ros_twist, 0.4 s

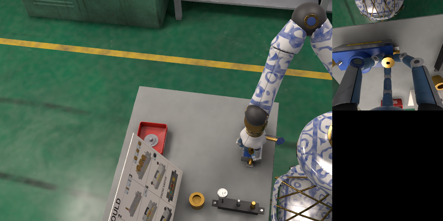R 381 46 71, -1 0 -100, 59 80 -1, 24, tips 0 -21 147, 19 11 146, -15 9 146. Base. Camera 417 793 1558, 17 -50 -85, -98 -19 -9

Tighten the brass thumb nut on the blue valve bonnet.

twist: {linear: {x: -0.005, y: -0.002, z: -0.001}, angular: {x: -0.01, y: -0.01, z: -2.01}}
gripper: {position: 0.009}
thumb: {thumb_x: 0.000, thumb_y: 0.000, thumb_z: 0.000}
index: {index_x: 0.000, index_y: 0.000, index_z: 0.000}
middle: {middle_x: 0.000, middle_y: 0.000, middle_z: 0.000}
cmd_vel: {linear: {x: 0.000, y: 0.000}, angular: {z: 0.000}}
